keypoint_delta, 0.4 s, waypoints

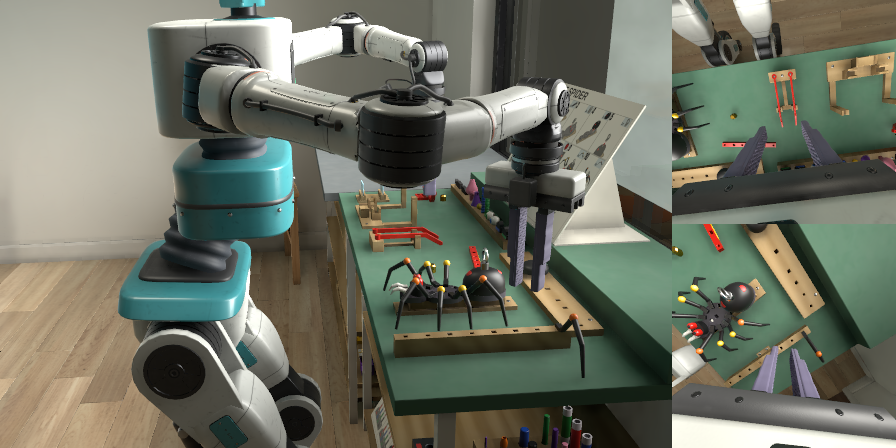R 270 388 903, 0 100 1, 77 0 -64, 22. L 179 360 1349, 0 100 0, -7 0 100, 64. Base. Camera 497, -1 31 95, 100 2 0

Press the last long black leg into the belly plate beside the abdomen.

R550504436491501473511501527 L500500500501500500500500500 B500500500
